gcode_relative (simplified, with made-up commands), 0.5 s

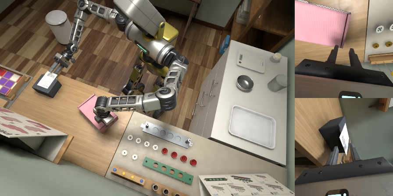R 545 -395 77, 96 19 -21, 20 4 98, 35. L 537 132 138, 18 0 -98, 2 100 0, 35. Base. Camera 598 449 1057, -34 -25 -91, -69 72 6

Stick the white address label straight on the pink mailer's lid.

T1 G91 G1 X7.3 Y1.5 Z-1.7
